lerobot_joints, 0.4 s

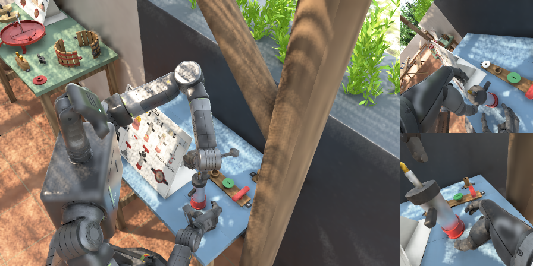R joints 33 31 -71 107 30 -28 80, 356 90 43, -22 79 -58, 97 26 -1, 79, tips 15 0 124, 24 93 126, 7 94 125, -10 40 66, -22 39 59. L joints 110 20 -111 109 112 -108 -168, 343 140 215, 0 0 -100, 33 -94 0, 70, tips 15 -5 125, 24 -89 126, 6 -89 126, -10 -40 66, -21 -39 59. Torso joints 381. Base. Camera 298 -715 1352, 3 68 -74, 100 -3 2
{"right_j1.pos": 33.2, "right_j2.pos": 30.9, "right_j3.pos": -71.3, "right_j4.pos": 107.5, "right_j5.pos": 29.8, "right_j6.pos": -28.1, "right_j7.pos": 79.7, "right_grip.pos": 82, "right_thumb_x.pos": 15.2, "right_thumb_y.pos": -0.2, "right_thumb_z.pos": 124.1, "right_index_x.pos": 24.1, "right_index_y.pos": 93.2, "right_index_z.pos": 125.6, "right_middle_x.pos": 6.5, "right_middle_y.pos": 93.9, "right_middle_z.pos": 125.4, "right_ring_x.pos": -9.6, "right_ring_y.pos": 40.1, "right_ring_z.pos": 65.7, "right_little_x.pos": -21.6, "right_little_y.pos": 39.3, "right_little_z.pos": 59.4, "left_j1.pos": 110.1, "left_j2.pos": 20.3, "left_j3.pos": -111.1, "left_j4.pos": 109.0, "left_j5.pos": 111.8, "left_j6.pos": -107.6, "left_j7.pos": -168.0, "left_grip.pos": 73, "left_thumb_x.pos": 15.3, "left_thumb_y.pos": -4.5, "left_thumb_z.pos": 124.6, "left_index_x.pos": 23.6, "left_index_y.pos": -89.3, "left_index_z.pos": 125.8, "left_middle_x.pos": 6.4, "left_middle_y.pos": -89.4, "left_middle_z.pos": 125.8, "left_ring_x.pos": -10.0, "left_ring_y.pos": -40.3, "left_ring_z.pos": 66.2, "left_little_x.pos": -21.1, "left_little_y.pos": -39.4, "left_little_z.pos": 59.1, "t1.pos": 380.7, "forward.pos": 0.0, "left.pos": 0.0, "turn_left.pos": 0.0}

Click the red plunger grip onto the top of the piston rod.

{"right_j1.pos": 41.5, "right_j2.pos": 43.5, "right_j3.pos": -75.6, "right_j4.pos": 111.1, "right_j5.pos": 43.6, "right_j6.pos": -21.3, "right_j7.pos": 75.2, "right_grip.pos": 82, "right_thumb_x.pos": 15.2, "right_thumb_y.pos": -0.1, "right_thumb_z.pos": 124.1, "right_index_x.pos": 24.1, "right_index_y.pos": 93.1, "right_index_z.pos": 125.6, "right_middle_x.pos": 6.6, "right_middle_y.pos": 93.7, "right_middle_z.pos": 125.3, "right_ring_x.pos": -9.6, "right_ring_y.pos": 40.0, "right_ring_z.pos": 65.6, "right_little_x.pos": -21.7, "right_little_y.pos": 39.4, "right_little_z.pos": 59.4, "left_j1.pos": 111.2, "left_j2.pos": 20.8, "left_j3.pos": -113.1, "left_j4.pos": 98.0, "left_j5.pos": 122.2, "left_j6.pos": -107.3, "left_j7.pos": -157.6, "left_grip.pos": 46, "left_thumb_x.pos": 15.3, "left_thumb_y.pos": -18.5, "left_thumb_z.pos": 124.7, "left_index_x.pos": 23.6, "left_index_y.pos": -75.0, "left_index_z.pos": 125.9, "left_middle_x.pos": 6.4, "left_middle_y.pos": -78.4, "left_middle_z.pos": 125.9, "left_ring_x.pos": -10.2, "left_ring_y.pos": -40.4, "left_ring_z.pos": 65.6, "left_little_x.pos": -21.5, "left_little_y.pos": -39.4, "left_little_z.pos": 58.6, "t1.pos": 380.4, "forward.pos": -0.1, "left.pos": 0.0, "turn_left.pos": 0.0}
